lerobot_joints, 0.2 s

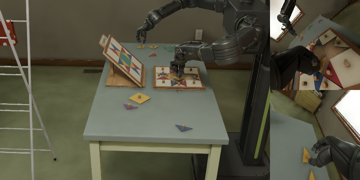R joints 87 57 -102 96 49 -75 93, 577 -354 45, 0 0 -100, 72 -69 0, 24, tips 13 21 105, 20 57 105, 5 57 105, -8 34 55, -18 33 50. L joints 98 63 -117 129 93 -36 -21, 374 130 46, 0 -1 -100, -18 98 -1, 6, tips 13 -29 104, 20 -47 106, 6 -49 105, -8 -34 53, -18 -34 48. Torso joints 648. Base. Camera 540 1665 797, 3 -88 -48, -100 -4 0
{"right_j1.pos": 87.2, "right_j2.pos": 57.4, "right_j3.pos": -102.0, "right_j4.pos": 96.3, "right_j5.pos": 48.6, "right_j6.pos": -74.6, "right_j7.pos": 93.4, "right_grip.pos": 30, "right_thumb_x.pos": 12.6, "right_thumb_y.pos": 20.7, "right_thumb_z.pos": 104.6, "right_index_x.pos": 19.9, "right_index_y.pos": 57.4, "right_index_z.pos": 105.3, "right_middle_x.pos": 4.8, "right_middle_y.pos": 57.5, "right_middle_z.pos": 105.0, "right_ring_x.pos": -8.0, "right_ring_y.pos": 33.8, "right_ring_z.pos": 55.2, "right_little_x.pos": -17.9, "right_little_y.pos": 32.6, "right_little_z.pos": 50.1, "left_j1.pos": 97.6, "left_j2.pos": 62.8, "left_j3.pos": -117.5, "left_j4.pos": 129.2, "left_j5.pos": 92.5, "left_j6.pos": -35.8, "left_j7.pos": -20.9, "left_grip.pos": 8, "left_thumb_x.pos": 12.6, "left_thumb_y.pos": -29.4, "left_thumb_z.pos": 104.1, "left_index_x.pos": 20.4, "left_index_y.pos": -47.4, "left_index_z.pos": 105.9, "left_middle_x.pos": 5.5, "left_middle_y.pos": -49.0, "left_middle_z.pos": 105.1, "left_ring_x.pos": -7.9, "left_ring_y.pos": -34.4, "left_ring_z.pos": 53.3, "left_little_x.pos": -17.8, "left_little_y.pos": -33.6, "left_little_z.pos": 47.8, "t1.pos": 648.0, "forward.pos": 0.0, "left.pos": 0.0, "turn_left.pos": 0.0}

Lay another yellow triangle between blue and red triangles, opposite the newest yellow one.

{"right_j1.pos": 86.7, "right_j2.pos": 57.2, "right_j3.pos": -102.1, "right_j4.pos": 95.9, "right_j5.pos": 48.1, "right_j6.pos": -74.3, "right_j7.pos": 93.9, "right_grip.pos": 31, "right_thumb_x.pos": 12.7, "right_thumb_y.pos": 20.5, "right_thumb_z.pos": 104.6, "right_index_x.pos": 19.9, "right_index_y.pos": 57.3, "right_index_z.pos": 105.3, "right_middle_x.pos": 4.8, "right_middle_y.pos": 57.4, "right_middle_z.pos": 105.0, "right_ring_x.pos": -8.0, "right_ring_y.pos": 33.8, "right_ring_z.pos": 55.3, "right_little_x.pos": -17.3, "right_little_y.pos": 32.7, "right_little_z.pos": 49.5, "left_j1.pos": 96.8, "left_j2.pos": 62.6, "left_j3.pos": -117.7, "left_j4.pos": 128.8, "left_j5.pos": 91.8, "left_j6.pos": -35.1, "left_j7.pos": -20.9, "left_grip.pos": 3, "left_thumb_x.pos": 13.0, "left_thumb_y.pos": -31.5, "left_thumb_z.pos": 103.5, "left_index_x.pos": 19.6, "left_index_y.pos": -45.4, "left_index_z.pos": 104.9, "left_middle_x.pos": 5.5, "left_middle_y.pos": -47.7, "left_middle_z.pos": 104.5, "left_ring_x.pos": -8.0, "left_ring_y.pos": -34.4, "left_ring_z.pos": 53.2, "left_little_x.pos": -17.6, "left_little_y.pos": -33.6, "left_little_z.pos": 47.6, "t1.pos": 648.0, "forward.pos": -0.1, "left.pos": 0.0, "turn_left.pos": 0.0}
